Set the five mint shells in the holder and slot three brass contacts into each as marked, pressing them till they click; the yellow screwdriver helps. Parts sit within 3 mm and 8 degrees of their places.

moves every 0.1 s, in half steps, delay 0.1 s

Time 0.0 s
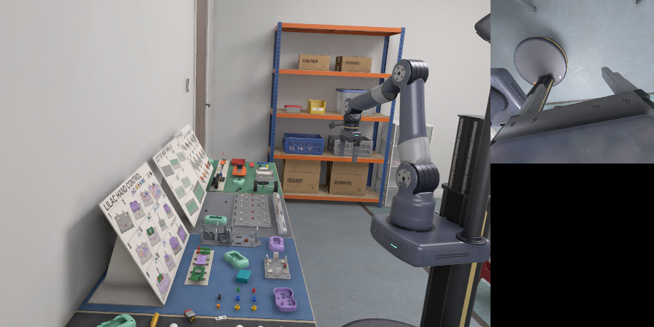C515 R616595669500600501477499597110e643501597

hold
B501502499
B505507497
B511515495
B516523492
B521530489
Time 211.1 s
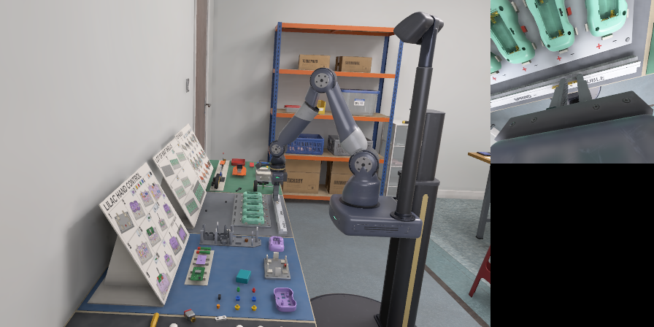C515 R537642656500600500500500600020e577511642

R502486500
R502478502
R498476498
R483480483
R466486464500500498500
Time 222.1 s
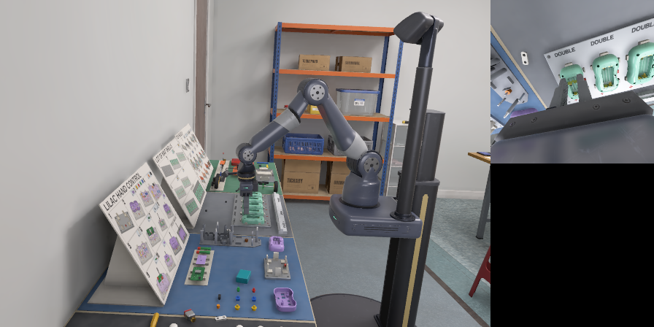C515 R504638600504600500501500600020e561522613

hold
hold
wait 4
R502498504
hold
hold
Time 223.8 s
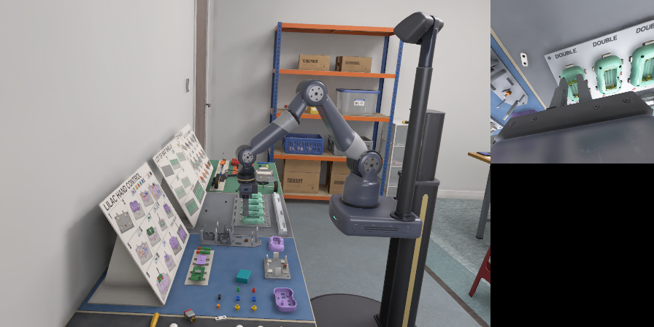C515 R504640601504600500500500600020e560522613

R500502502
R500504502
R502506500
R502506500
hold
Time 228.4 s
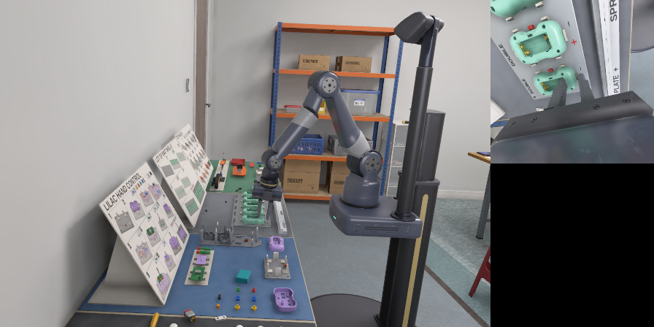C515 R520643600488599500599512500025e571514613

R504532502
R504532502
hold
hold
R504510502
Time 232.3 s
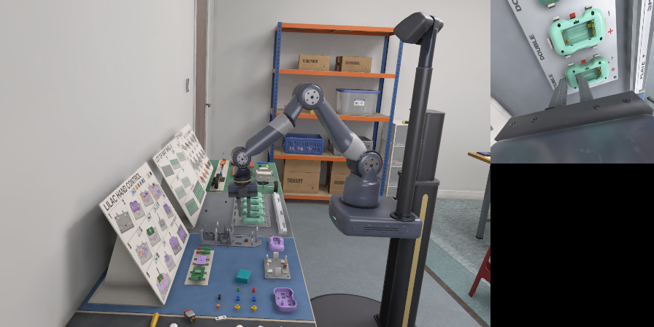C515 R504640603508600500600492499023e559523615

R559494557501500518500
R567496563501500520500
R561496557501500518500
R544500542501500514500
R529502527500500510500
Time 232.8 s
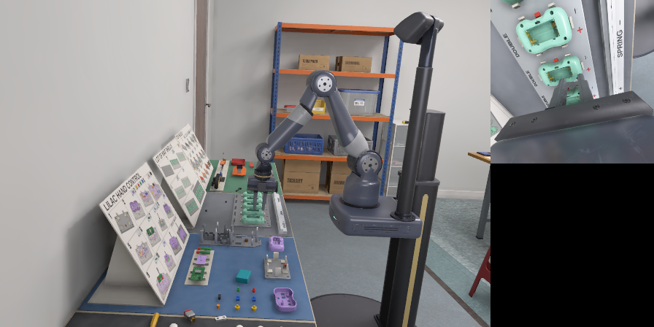C515 R519639618492600500600508499023e572512622

R515504513
R504504506
hold
hold
hold
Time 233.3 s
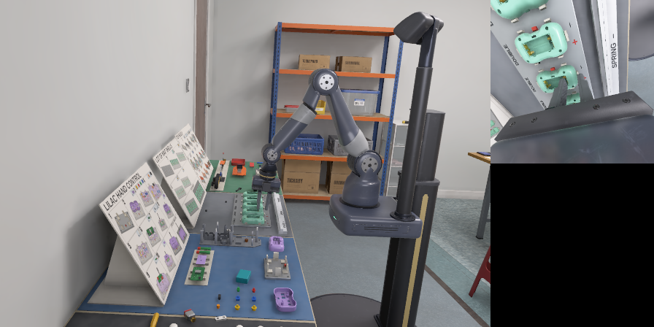C515 R520640619490599500599510499023e573512623

R502500500
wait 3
R502504500
R502510500
R502512500
R502510500
R502512500
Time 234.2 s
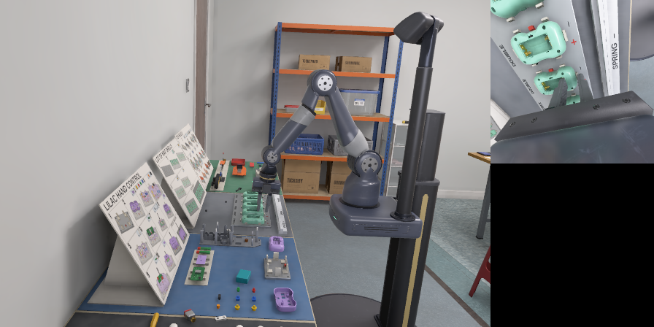C515 R520642619490599500599510499023e571513623

R504518500
R504526500
R504532502
R506534502
hold
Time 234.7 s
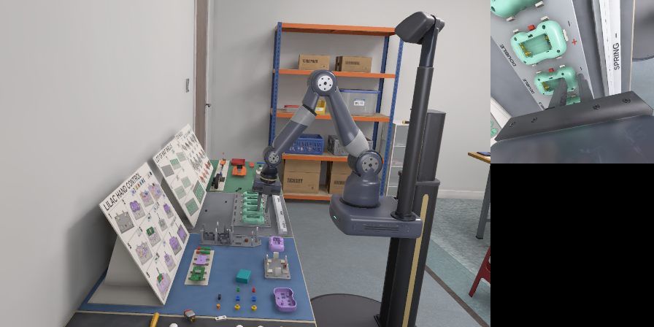C515 R520643619487599500599513499023e571513622

hold
R504510500
R500490500
R490482500500500492500
R476480501500500490500
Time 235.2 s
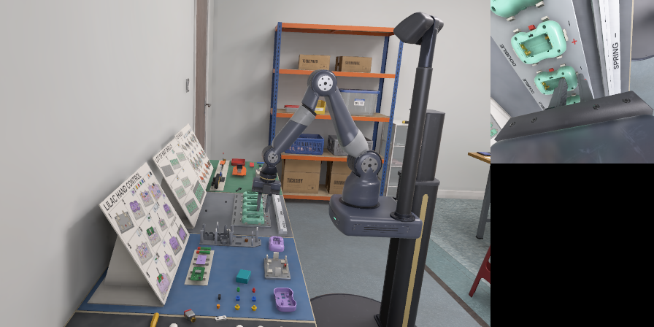C515 R519641619490599500599510499023e571513623

R456488502499500484500
R438496503499500478500
R436500503499500478500
R446500503499500482500
R464502502499500488500
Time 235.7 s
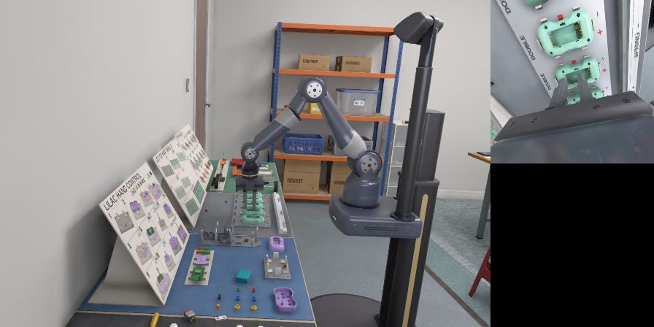C515 R504640619508600500600492499023e560522623

R478502501500500494500
R490504500
hold
R502502502500500500500
hold
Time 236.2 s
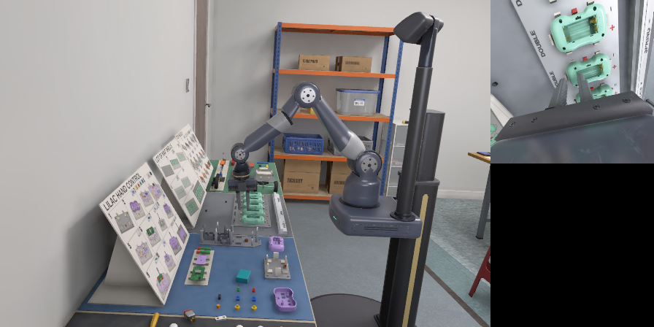C515 R502641619510599500599490499023e557525623

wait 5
R502502502
R502506502
R502508502
R502508502
R502510500
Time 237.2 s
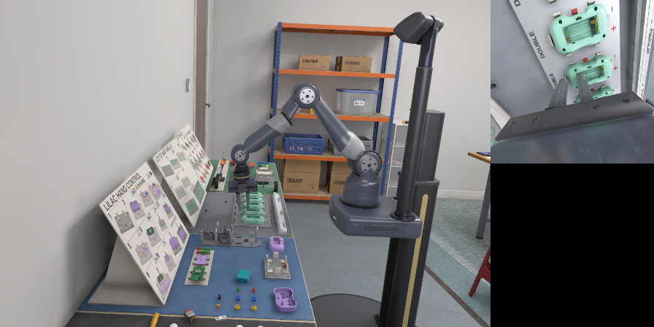C515 R502642619510599500599490499023e556525623

R502512500
R502516500
R502520500
hold
R504520500
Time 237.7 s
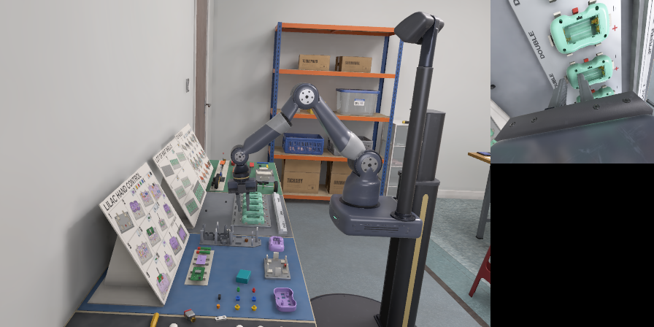C515 R502643619511599500599489499023e555526623

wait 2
R502504500
R504488502
R513480511500500504500
R525480523500500508500
R544488542501500514500
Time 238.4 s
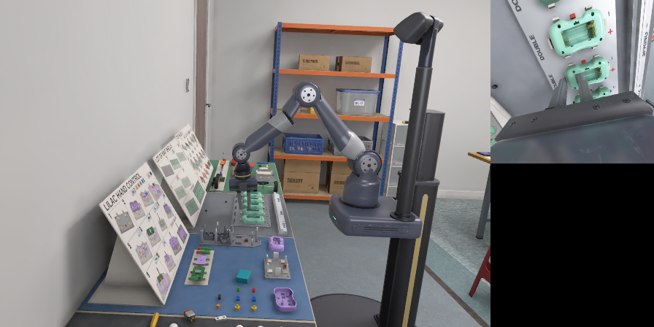C515 R504640622508600500600492499023e559522624

R561494557501500520500
R565496561501498522500
R559498555501498518500
R546500542501500514500
R529502527500500508500
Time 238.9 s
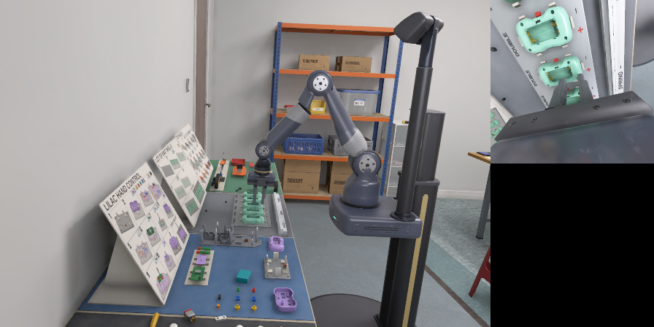C515 R519639636491600500600509500023e572512631

R515504513500500504500
R504504504
hold
hold
hold
hold
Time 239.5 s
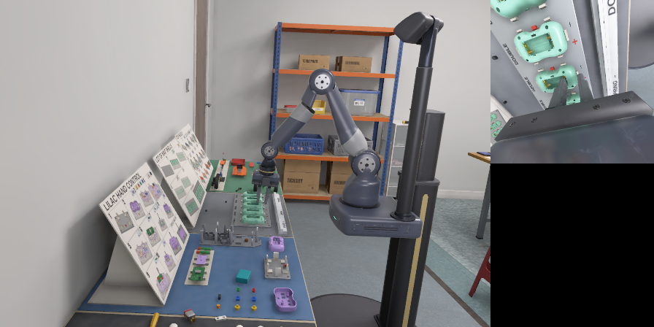C515 R521640638490599500599510500023e573512632

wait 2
R502506500
R502510500
R502510500
R500510502
R502514502
R504518500
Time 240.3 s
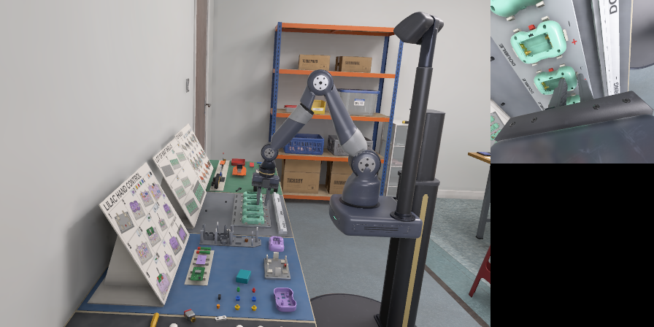C515 R521642638490599500599510500023e571513633

R504526500
R504532500
R504534500
hold
hold
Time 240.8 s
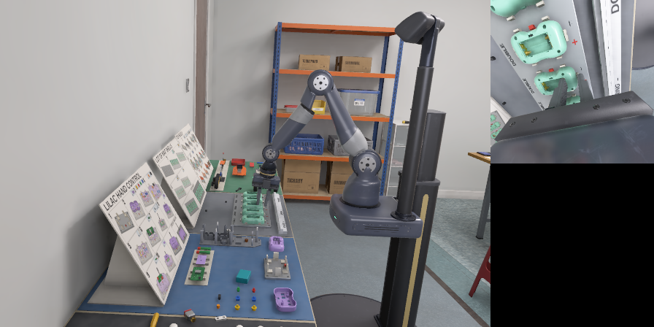C515 R521643638487599500599513500023e571513633

R502510500
R500490500
R490482500500500492500
R476480501500500490500
R454488502499500484500
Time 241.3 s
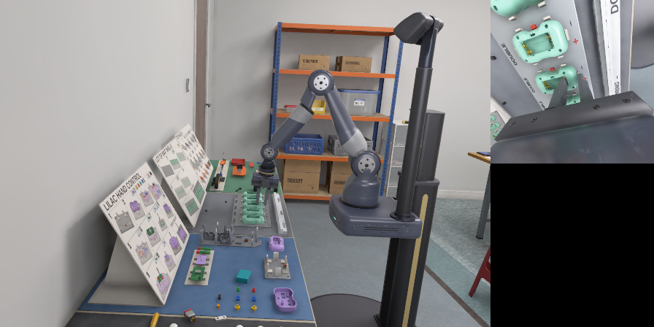C515 R518640638492600500600508500023e571513632

R440496503499500480500
R438500501499500480500
R446500501499500482500
R462502500499500488500
R478504501500500492500
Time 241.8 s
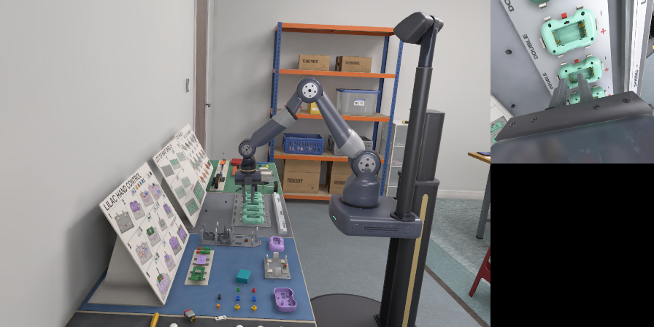C515 R504640638508600500600492500023e558523632

R492504500
R498504502
hold
hold
R502498500
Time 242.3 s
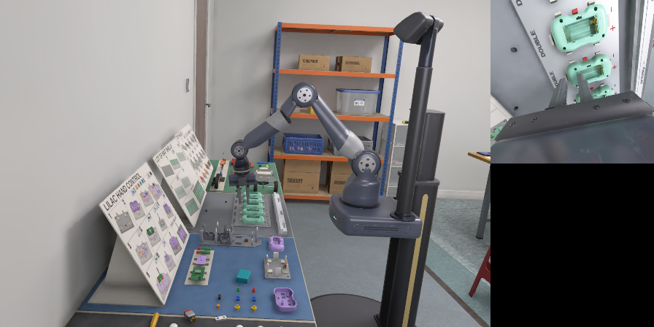C515 R502641638511599500599489500023e557525633

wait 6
R502502500
R502506502
R502508502
R502508502
R502510500
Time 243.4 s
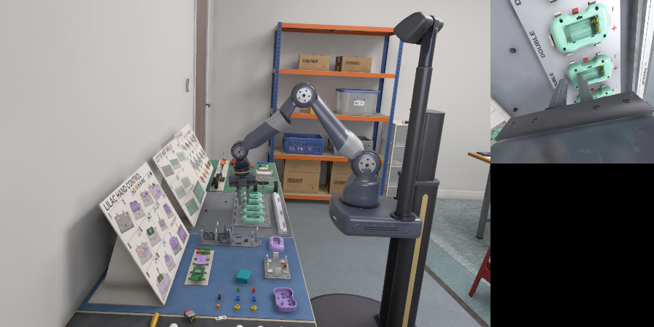C515 R502642638510599500599490500023e556526633

R502512500
R504516500
R504520500
R504522500
hold
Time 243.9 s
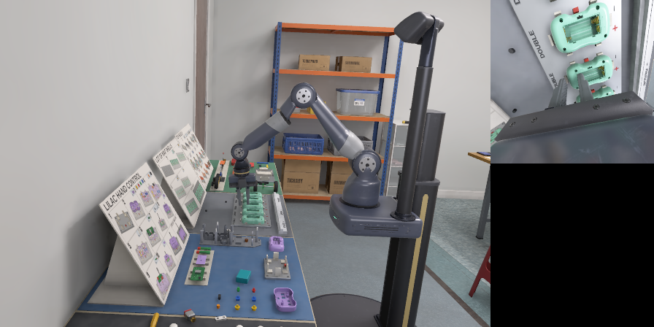C515 R502643638511599500599489500023e555526633

hold
R504504500
R504488502
R512480509500500504500
R525478521500500508500
R544486540501500514500
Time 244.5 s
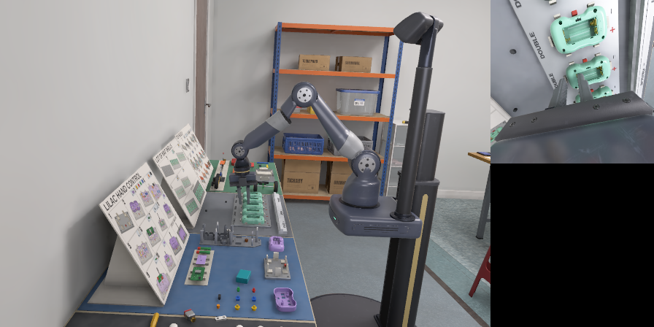C515 R504640639509600500600491500023e559523634

R559492557499500520500
R567496563499502522500
R561498555501502518500
R546500542503500514500
R529502529500500508500
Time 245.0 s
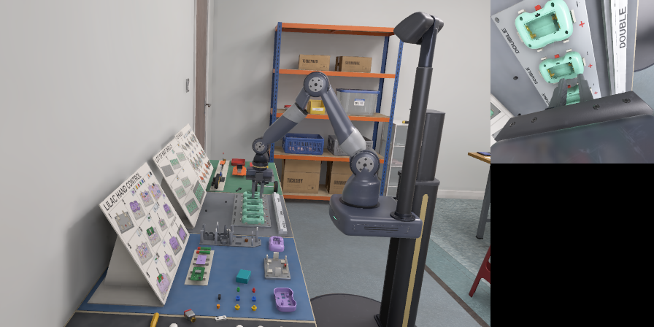C515 R519639654493600500600507499023e572513641

R515504513500500504500
R506506504
hold
hold
hold
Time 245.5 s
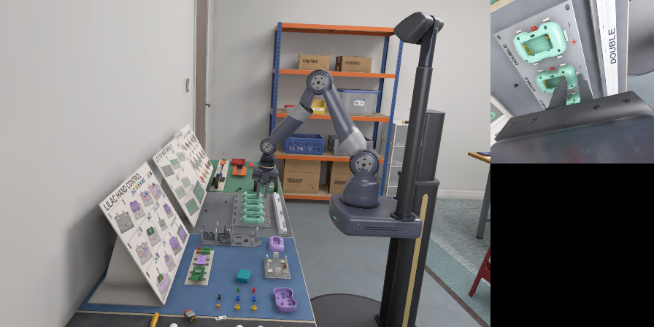C515 R521640656490599500599510499023e573513642

hold
hold
R500500500
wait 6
R500506500
R500512500
R500512500
R502508500
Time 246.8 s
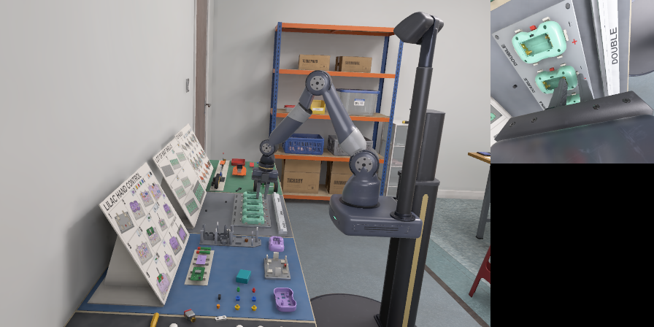C515 R521642656490599500599510499023e571514642

R502512500
R502518500
R504526500
R504532500
R504534500
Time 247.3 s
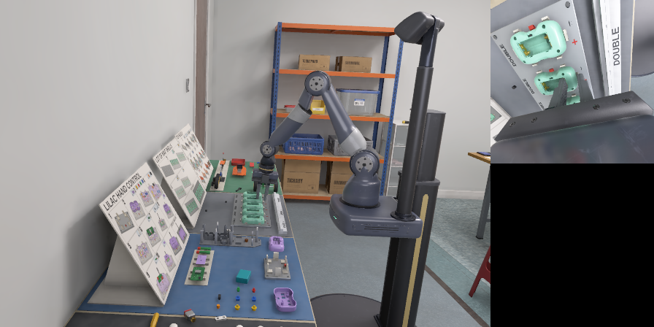C515 R521643656488599500599512499023e571514643

hold
hold
R502510500
R500490500
R490482500500500492500
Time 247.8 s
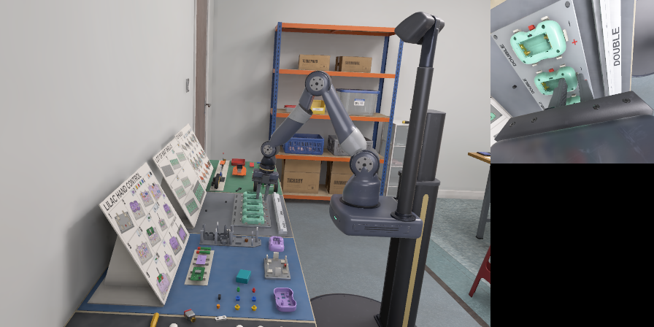C515 R521643656488599500599512499023e572514642

R476480499500500490500
R456488500499500484500
R440496501499500480500
R438502503499500480500
R446502503499500482500
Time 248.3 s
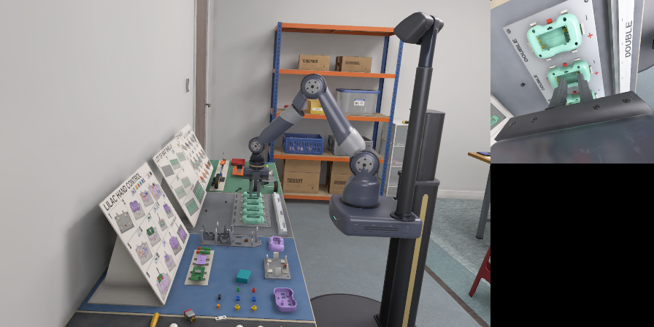C515 R510640656502600500600498499023e563521642

R464502502499500486500
R480502501
R490502500500500498500
R498502500
hold
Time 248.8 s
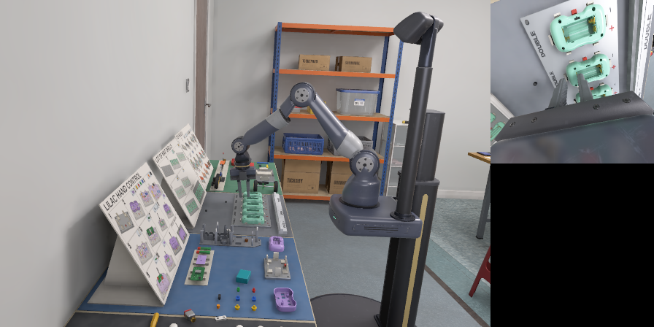C515 R502640656510599499599490499023e557526642

hold
R502500500
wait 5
R502502500
R502506502
R502510502
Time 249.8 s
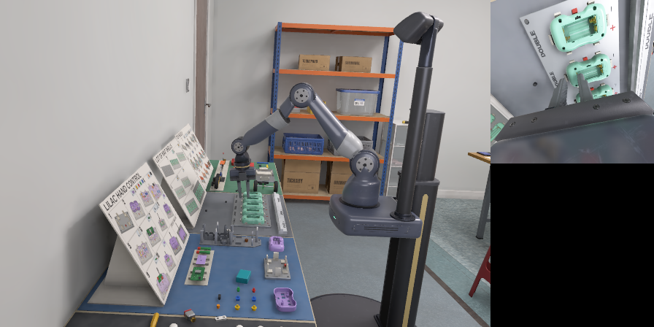C515 R502641656510599499599490499023e557527642

R500510500
R502510500
R502512500
R502518500
R502522500
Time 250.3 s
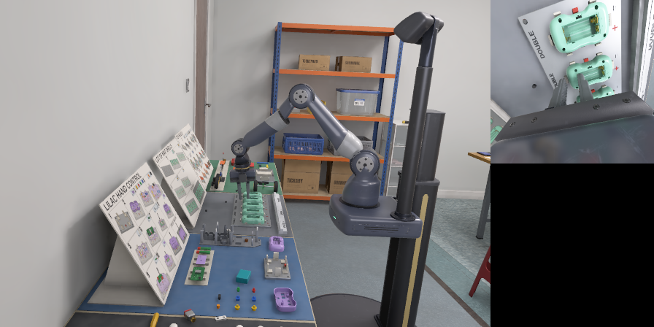C515 R502642657510599500599490499023e556527642

hold
hold
hold
R502504500
R504490502
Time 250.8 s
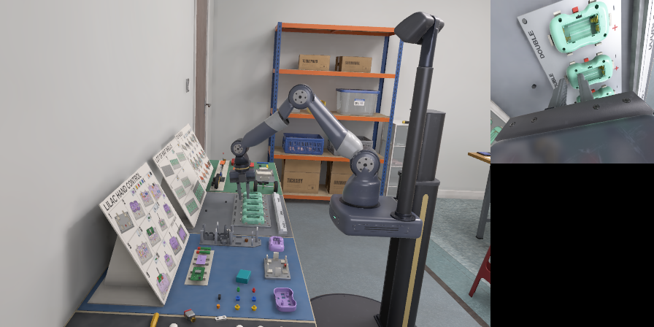C515 R502642656511599499599489499023e556528643

R513482511502500504500
R525478523502500508500
R544486542501500516500
R559494555499500520500
R565498561501500520500
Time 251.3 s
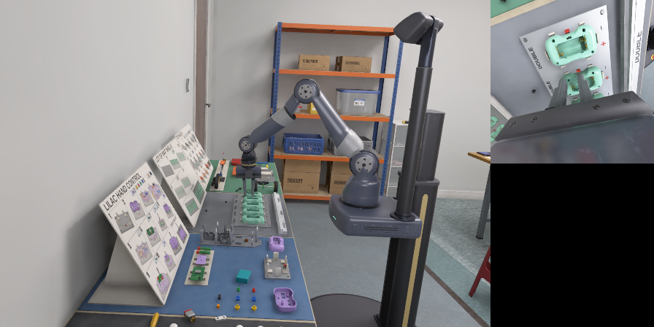C515 R511639665501600500600499499023e565520646

R559498555501500518500
R544500542501500514500
R527502527500500510500
R515504513
R506504504
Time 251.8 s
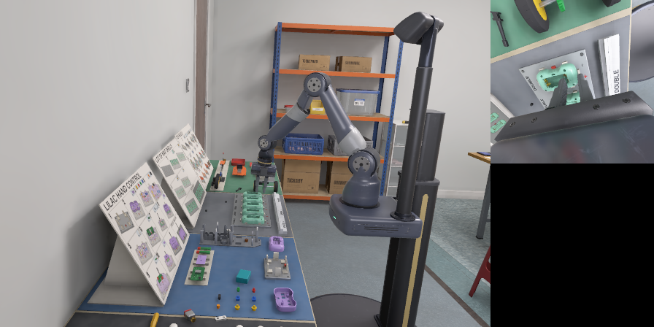C515 R521640675489599500599510499023e573516652

hold
hold
hold
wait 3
R500504500
R500508500
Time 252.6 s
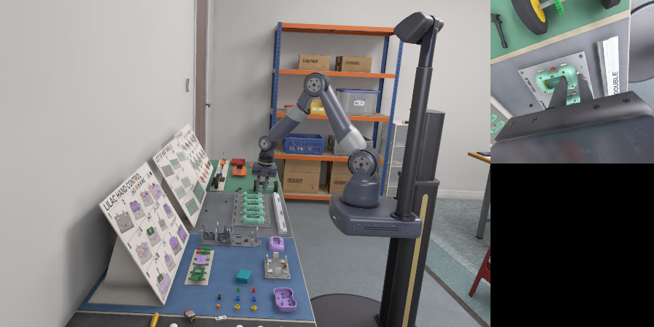C515 R521641675490599500599510499023e572516652

R502510500
R502510500
R502514500
R502518500
R502526500
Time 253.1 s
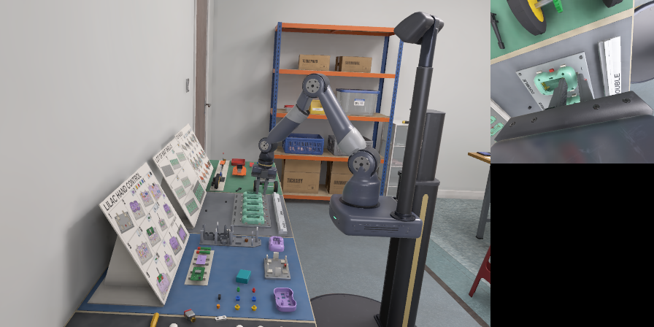C515 R521642675489599500599511499023e571517652

R504532500
R504534500
hold
hold
R502510500
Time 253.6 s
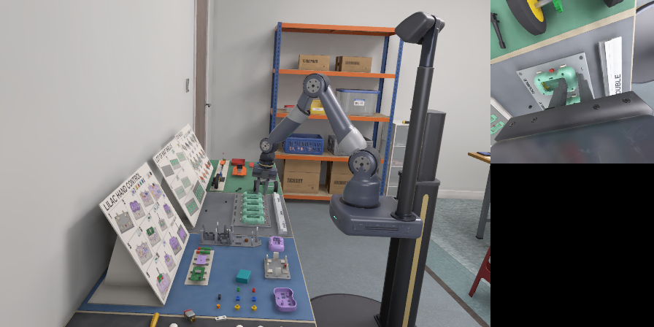C515 R521643675487599500599513500023e571517653

R498492500
R488482501500500492500
R476480501500500490500
R456488500499500484500
R440496501501500480500
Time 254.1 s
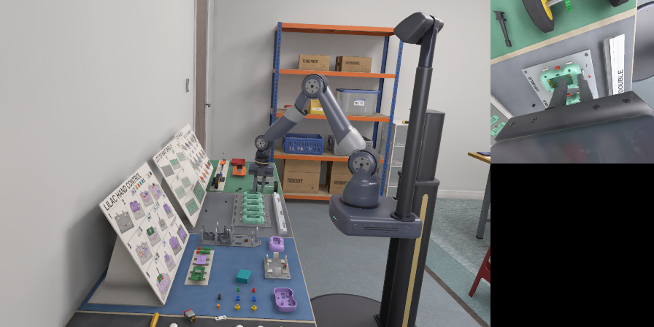C515 R515639675496600500600504499023e569519652

R436500501501500480500
R446500501499500482500
R462502502499500488500
R480504501500500492500
R492502500
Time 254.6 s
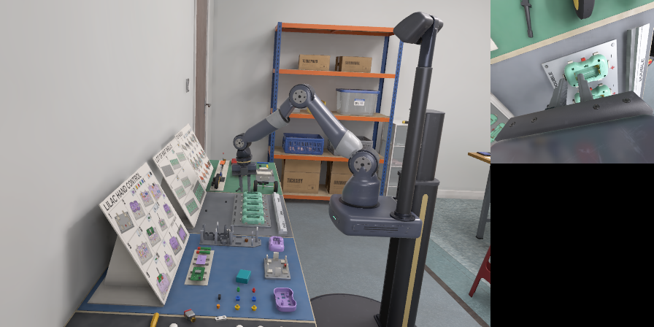C515 R503640675510599500599490499023e557529652

R498504500
hold
hold
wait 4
R502502500
R502506500
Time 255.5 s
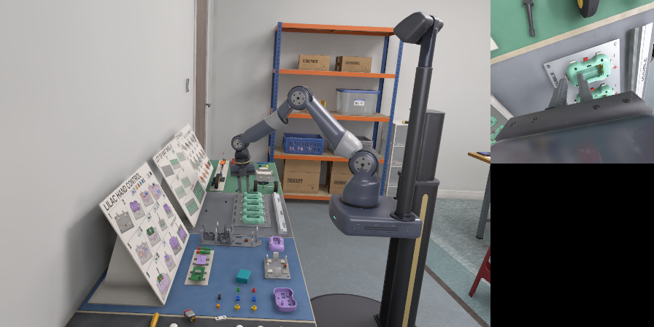C515 R502641675511599500599489499023e557530652

R504508500
R504510500
R502510500
R502512500
R502518500
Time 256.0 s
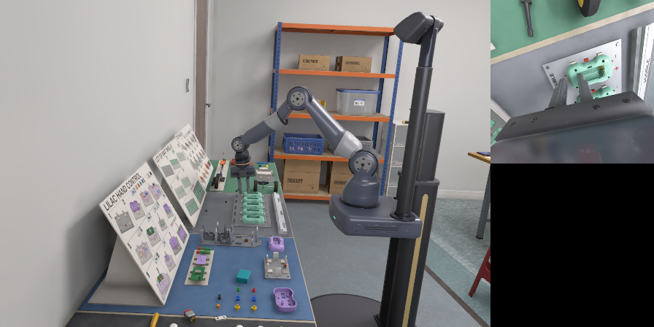C515 R502642675511599500599489499023e556530652

R502522500
hold
hold
hold
R502504500
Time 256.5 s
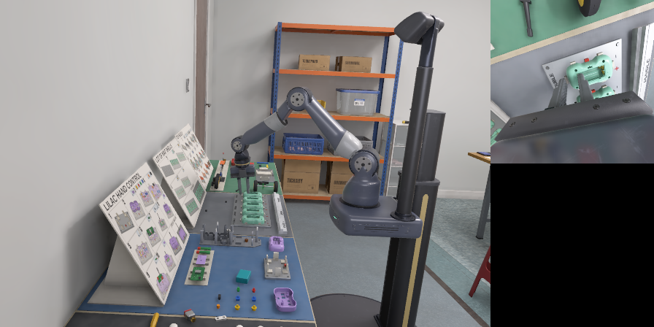C515 R502643675511599500599489499023e556531652

R502488500500498502540
R502470498500492504540
R502456494500482504540
R503452482500458504540
R505452470500436504540
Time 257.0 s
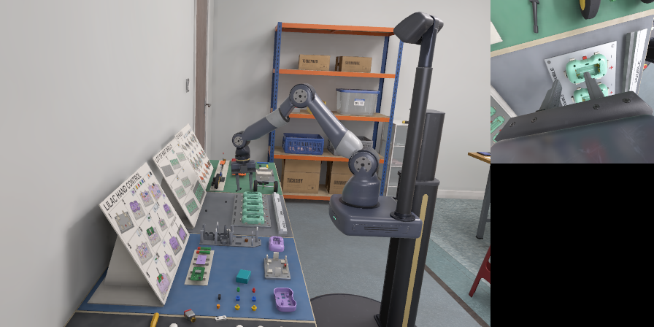C515 R503634673509600502597491522059e560526650

R506458456498426504540
R507468448496426504540
R509476441496426504537
R509480441496426504500
R509482439496424504500
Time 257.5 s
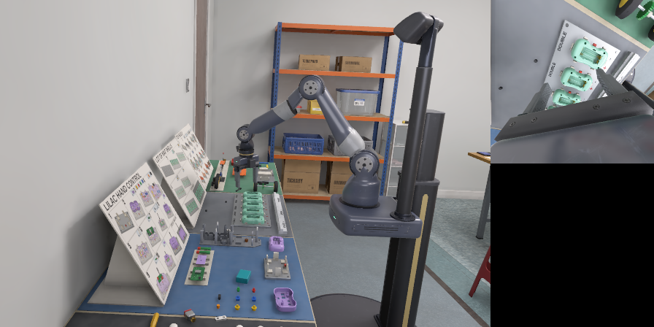C515 R505627659503600504565495576100e567517641

R509484441494426502500
R511484441494428502500
R509486445494434502500
R506488460496450500500
R505494476498468500500
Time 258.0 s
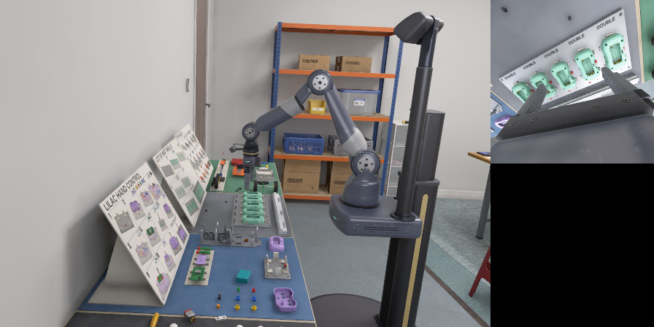C515 R507623645500600501509499600110e572513634

R503496488498484500500
R504498494498492500500
R502498498
hold
hold
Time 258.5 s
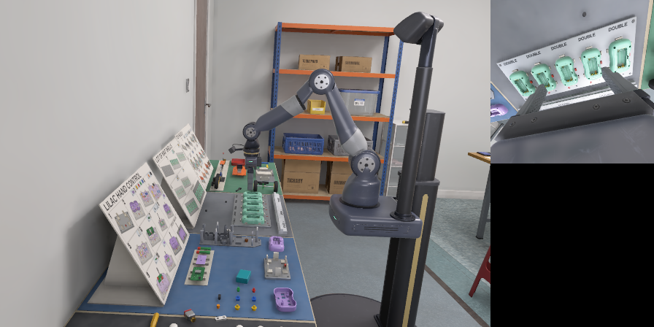C515 R508623643500600500500500600110e573512634

hold
hold
hold
hold
hold
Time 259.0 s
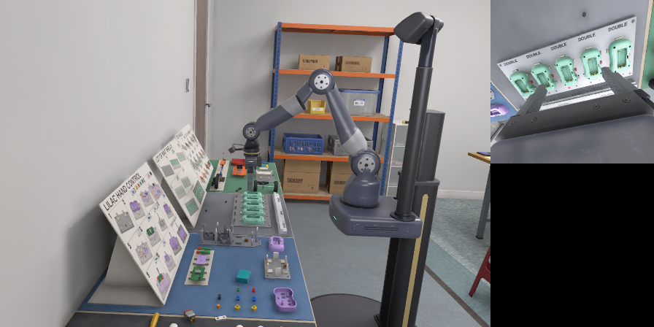C515 R508623643500600500500500600110e573512634

hold
hold
hold
hold
hold
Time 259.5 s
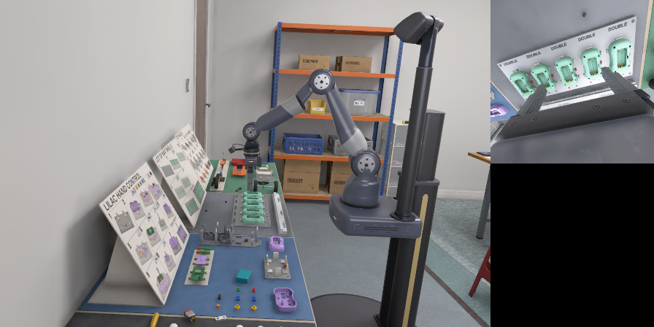C515 R508623643500600500500500600110e573512634

done
